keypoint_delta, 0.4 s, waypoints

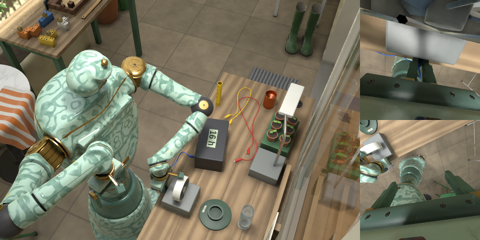R -255 1106 545, 0 100 0, -57 0 -82, 110. L -104 1463 725, 6 100 -3, -40 0 -92, 11. Base. Camera 1511, -2 80 60, 100 2 0

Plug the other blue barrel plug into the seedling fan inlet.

R499500501500499500500499500 L500496500493500486505500514
